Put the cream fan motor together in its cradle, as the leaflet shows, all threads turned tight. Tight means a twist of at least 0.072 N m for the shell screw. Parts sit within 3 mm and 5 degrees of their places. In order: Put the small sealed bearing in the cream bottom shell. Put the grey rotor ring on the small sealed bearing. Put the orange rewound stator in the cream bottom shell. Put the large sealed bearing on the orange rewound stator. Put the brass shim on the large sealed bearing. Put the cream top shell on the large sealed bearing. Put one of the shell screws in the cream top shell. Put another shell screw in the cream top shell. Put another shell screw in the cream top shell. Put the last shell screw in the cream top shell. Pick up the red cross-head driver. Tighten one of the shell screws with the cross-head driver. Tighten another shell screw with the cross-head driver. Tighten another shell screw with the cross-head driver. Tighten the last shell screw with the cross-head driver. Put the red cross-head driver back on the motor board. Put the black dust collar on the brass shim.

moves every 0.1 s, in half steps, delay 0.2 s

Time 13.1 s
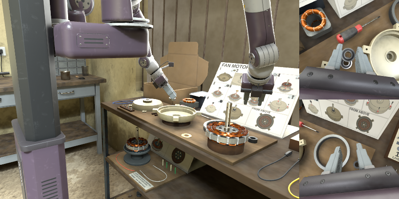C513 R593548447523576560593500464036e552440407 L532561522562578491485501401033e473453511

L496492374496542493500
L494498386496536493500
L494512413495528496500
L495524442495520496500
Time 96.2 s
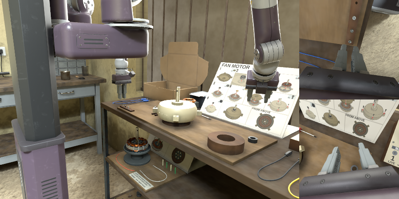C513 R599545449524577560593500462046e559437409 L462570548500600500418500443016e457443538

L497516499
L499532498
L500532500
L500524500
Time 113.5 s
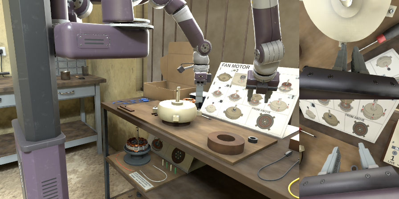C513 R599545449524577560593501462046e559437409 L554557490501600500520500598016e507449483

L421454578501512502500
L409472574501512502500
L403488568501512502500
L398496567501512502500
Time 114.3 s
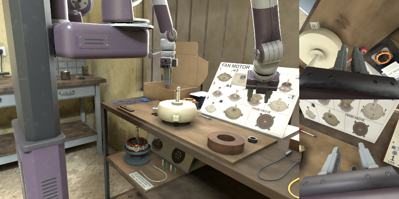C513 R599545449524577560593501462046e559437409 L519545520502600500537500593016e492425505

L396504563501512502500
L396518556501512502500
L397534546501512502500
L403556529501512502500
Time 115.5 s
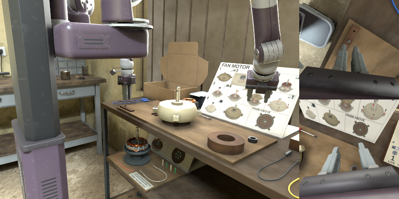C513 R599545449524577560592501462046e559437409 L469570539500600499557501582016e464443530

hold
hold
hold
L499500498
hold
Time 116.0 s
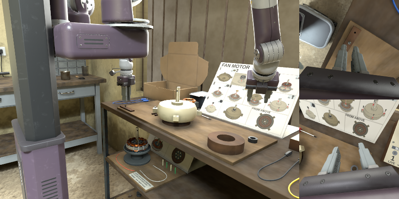C513 R599545449524577560593501462046e559437409 L469571539500600500557500582016e463444531

hold
L498498497
hold
hold
L500520500
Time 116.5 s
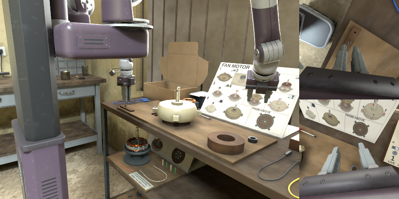C513 R599545449524577560593500462046e559437409 L469571539500600500557500582016e463444530

L499540498502502499500
L499540498
L499526498
L499514498
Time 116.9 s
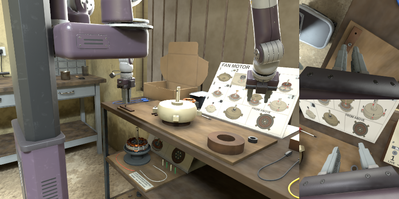C513 R599545449524577560592500462046e559437409 L469575539500600500558500582016e464448530

hold
hold
hold
L497498499500500500484
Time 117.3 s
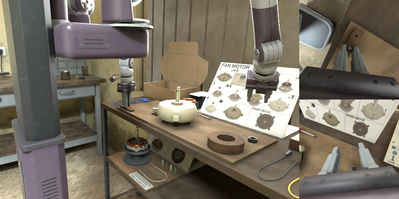C513 R599545449524577560592500462046e559437409 L469579539500600500558500581016e463452530

hold
hold
hold
hold
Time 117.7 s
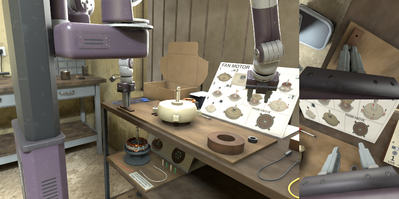C513 R599545449524577560593500462046e559437409 L469579539500600500558500581008e463452530

hold
L499482498
L501466497
L506464487500504500500
L516468472498510501500
L531472451498520501500
L547470432500528500500
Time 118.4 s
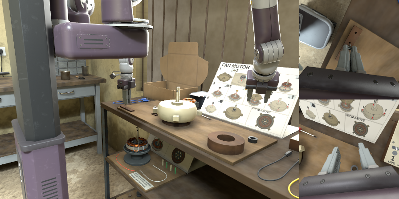C513 R599545449524577560593500462046e559437409 L470574538501600501559499581008e464447529

L560468417500534500500
L564466409497536499500
L568464407497538499500
Re500500500 L568464407497538499500e548468413
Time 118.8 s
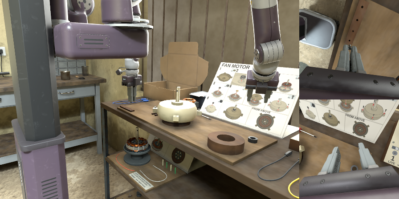C513 R599545449524577560592500462046e559437409 L479568524500600501573499568008e475440519

Re501504502 L571462408498538501500e554466416
Re500502500 L570464411498538501500e551468418
Re500504500 L567466415497536499500e546470421
Re498502501 L562466418499534498500e546470425
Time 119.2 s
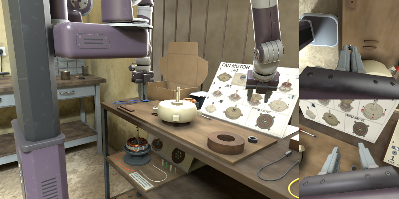C513 R599545449524577560592500462046e559437409 L494560504500600501589500545008e487433501

L559470424499532498500
L553478433498528501500
L550480437498526501500
L555494429500530500500
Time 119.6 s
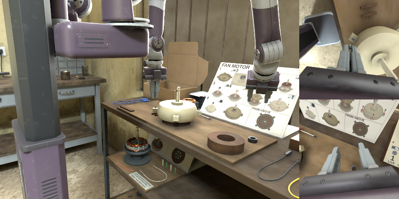C513 R599545449524577560592501462046e559437409 L505554488500600501597500525008e497427485

L560512414499536498500
L559524415499534498500
L549530430499528498500
L532536457499520498500
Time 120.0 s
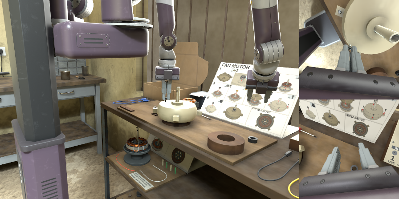C513 R599545449524577560592500462046e559437410 L519553471500600500600500499008e499428471

L514540484
L503530501
hold
hold
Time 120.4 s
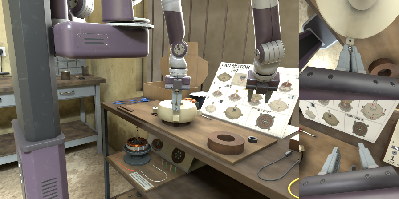C513 R599545449524577560592501462046e559437410 L526561460500600500599500484008e502437464

hold
L497504502
L498510504
L498512504
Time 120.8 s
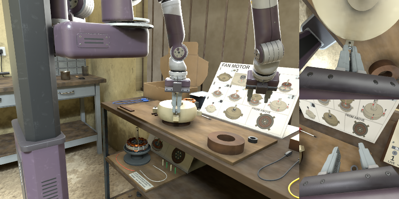C513 R599545449524577560593501462046e559437410 L527562461500600500599500485008e503439464

L498510501
L498508501
L498508501
L496508500
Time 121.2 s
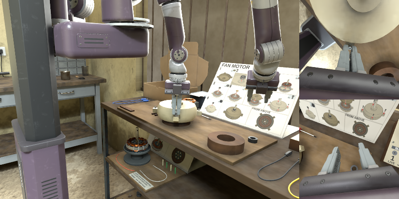C513 R599545449524577560592501462046e559437410 L526565461500600500599500485008e503441464

L496506500
L498502501
hold
hold
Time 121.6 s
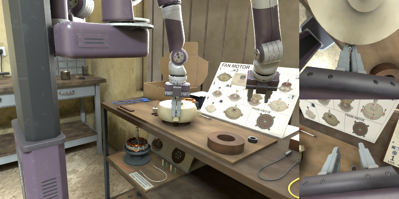C513 R599545449524577560592501462046e559437410 L526567461500600500599500485008e504443464

L498498501500500500510
L498498501500500500508
hold
hold
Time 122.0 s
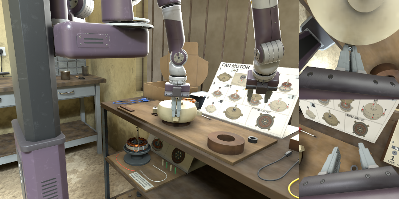C513 R599545449524577560593501462046e559437410 L526567461500600500599500485014e504443464

L497498499
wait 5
L497498502
hold
hold
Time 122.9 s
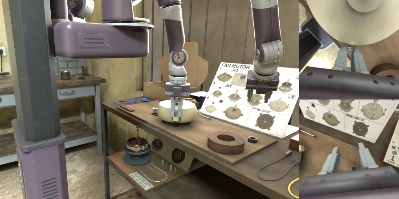C513 R599545449524577560593501462046e559437410 L526567461500600500599500485016e504443464

hold
L497482502500496500530
R493498504500498500500 L495466503498490501500
R480500524501490502500 L487458510498472504500
R465502550501480506500 L483456518496454509500
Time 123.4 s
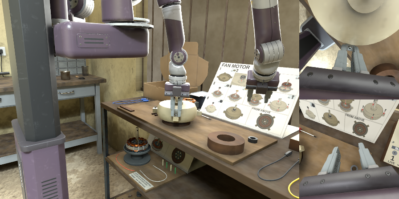C513 R599545449524577560593501462046e559437410 L526566462500600500599500486016e503442464

R447502574499468510500 L479454522497440514500
R434504592496458512500 L478448525495432515500
R426506598488452512500 L478446525493428516500
R421508602483450510500 L477446523494428518500
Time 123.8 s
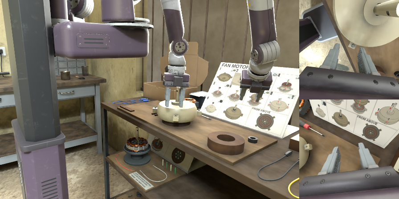C513 R592546458512577562597505475046e558438415 L524557465495600497599505516046e501433468

R422508599478450506500 L477446523494428518500
R425510597473450502500 L477444523494426518500
R429510595469452495500 L478448525494424518500
R432512593467454487500 L476454526494424518500
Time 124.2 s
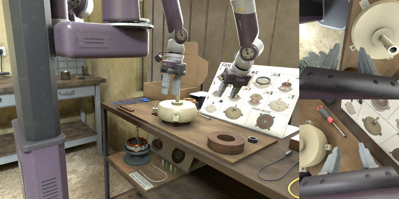C513 R577548480485584552599511510046e553441432 L520545470488599488576517563046e498424476

R437524589466458479500 L476464531492422517500
R443540584466462471500 L474472534492420517500
R452552576472468465500 L470480539492416517500
R465556561480476463500 L472488543490416515500
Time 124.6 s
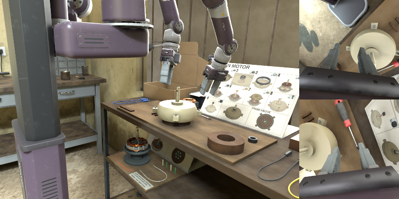C513 R563552499479595524591510541046e541447452 L515536476487596475528528592046e493417485

R476546545489484470500 L473494544490416515500
R484532531494490478500 L471498545489414516500
R492516514499496487500 L472498547488414514500
L472498547487412513500
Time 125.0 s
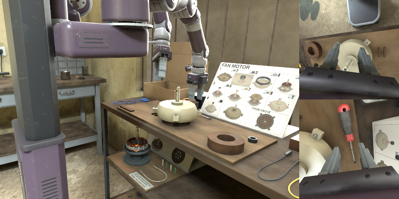C513 R555563513500600505582497557046e526462465 L509533485496592462465534587046e488414497

L473498549487412513500
L473498549486414511500
L473498549485416509500
L475498551483414510500
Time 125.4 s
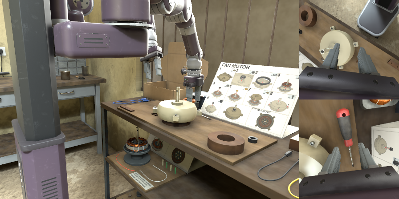C513 R554566516506600505581493558046e524464466 L504532496515588456417535543046e479414510

Re500504500 L474498553482414509500e456502550
L474496553483416506500
L474498553483418506500
L474498553481420504500
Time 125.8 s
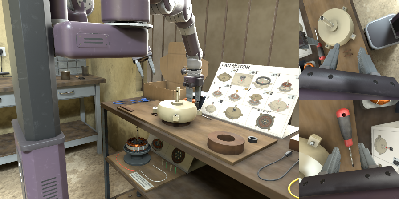C513 R554566516506600505581493558046e524464466 L499532506533585459406531487046e469415521

L475496555480420502500
L473496556480422502500
L470498555481424500500
L470498555482426497500
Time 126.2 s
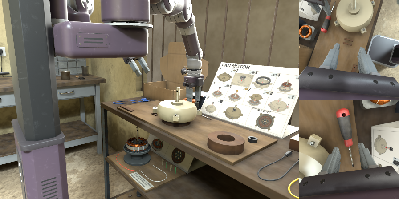C513 R554566516506600505581493558046e524464466 L492532520554581476437520425046e458416528

L472498554482430497500
L473498552484436496500
L479498539489452497500
L485498525492468498500
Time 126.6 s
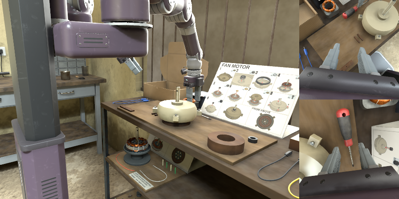C513 R554566516506600505581493558046e524464466 L486532533563578496486507401046e448417533

L493496511497484499500
L499496503500494500500
L501498497
hold
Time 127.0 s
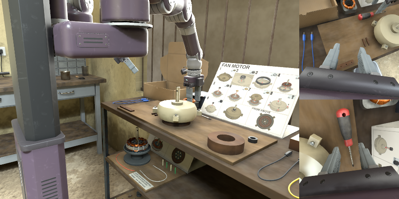C513 R554566516506600505581493558046e524464466 L482532539564577508513499401046e444418534

hold
hold
L501496495
L503496493
hold
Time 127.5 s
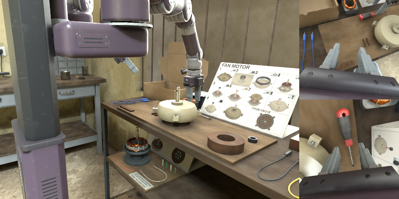C513 R554566516506600505581493558046e524464466 L482532540563577508513500401046e445418534

hold
hold
R499522498501502497500
R500544500503502493500
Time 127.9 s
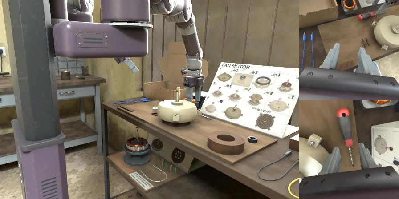C513 R554566516506600505581493558046e524464466 L482532539563577508513500401046e445417533

R500546500503502493500
R500534500504502495500
R499528498
R498524497
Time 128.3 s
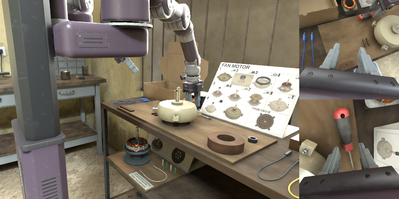C513 R554574516509599506582489557046e523471466 L482532539563577508513500401046e445417533

R498520497
R499520498
R501512497
hold
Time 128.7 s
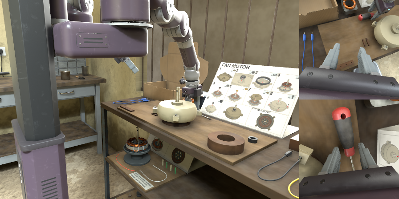C513 R554578516510599507582488557046e522478465 L482532539563577508513500401046e445417533

hold
hold
R498498497500500500460
R498498497500500500460
R499498498500500500460
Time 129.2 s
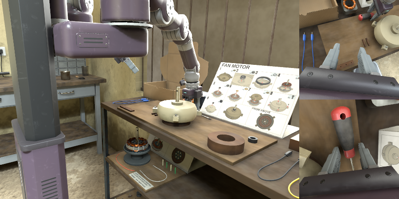C513 R554580516510599507581488557046e522481464 L482532539563577508513500401046e445417533

R499498498500500500490
R501498497500500500490
R501498497500500500490
hold
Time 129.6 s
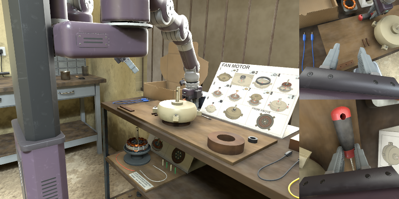C513 R554580516510599506582488557027e521481464 L482532539563577508513500401046e445417533

R498498497
hold
hold
hold
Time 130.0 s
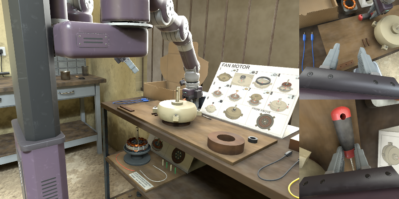C513 R554580516509599506581489557027e521482464 L482532539563577508513500401046e445417533

hold
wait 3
R499472491 L512488477500510500503
R502448485500500504500 L524478455499520503500
R514434461499498514500 L538466435498530504500
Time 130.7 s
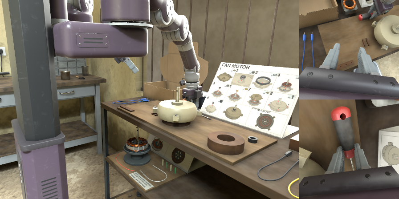C513 R554580516510599506582488557027e521481464 L482532539563577508513500401046e445417533

R523434434498496524500 L549458419497538502500
R528430420503498531500 L556452407496544498500
R531426416508500533500 L557450402495546496500
R532424418513502529500 L558448399494548494500
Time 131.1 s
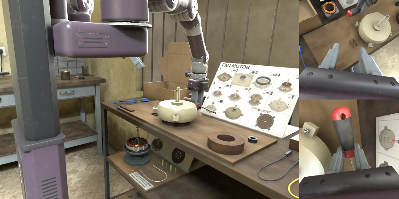C513 R557569509501600506581496558027e528463463 L490525527562578494493499400049e452410526

R527424418517502527500 L557446402494548490500
R512420420523502526500 L556446403492546486500
R490420422527500521500 L555448406491544485500
R461422432530498515500 L550452413492540484500
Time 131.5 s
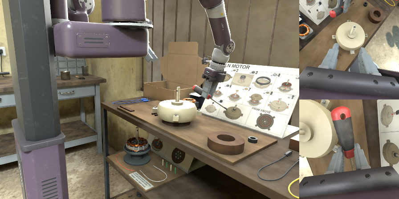C513 R564552490478596518581508557027e541446451 L505513504559575469456497410049e461402514

R436428441532496511500 L541458426493534485500
R416434450531494505500 L530466445494524487500
R409440457529492501500 L519476463495516489500
R412446462525494499500 L510486482496510493500
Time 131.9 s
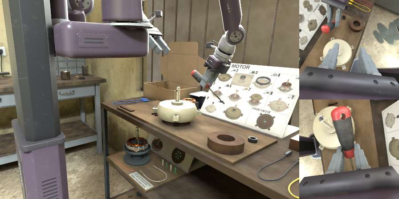C513 R554536476469587538580502560027e545427437 L515504487555567450433499425049e466399505

R421450466521496496500
R439462474516496495500
R458474481511498495500
R478486490
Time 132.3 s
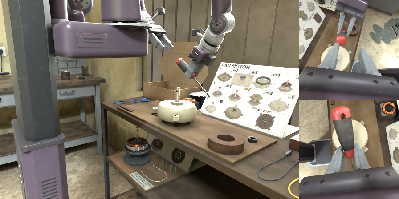C513 R537525468470580551578490562027e539414429 L518502484554564446429500430049e468398503

hold
Re515500505
Re515500505
Re515500505
